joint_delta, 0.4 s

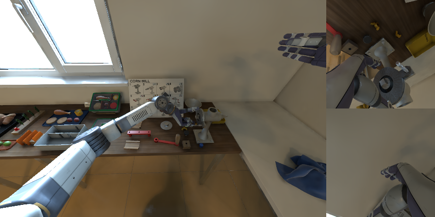R joints 33 59 27 123 -109 72 -76, 483 -367 572, 64 77 -2, 77 -64 -4, 96, tips 15 -12 123, 21 106 124, 4 106 125, -13 107 122, -28 104 102. L joints 63 9 -66 74 92 -57 137, 571 -191 192, -4 -100 0, 1 0 100, 96, tips 15 12 123, 24 -104 125, 6 -106 125, -10 -40 66, -21 -39 60. Torso joints 750. Head -2 40. Camera 135 -2 621, 76 -2 -64, -3 -100 0

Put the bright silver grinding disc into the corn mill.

R499499501501499500500500 L504508491503511506496500t500500501i500497499m500500500r500500500l500500500 T501
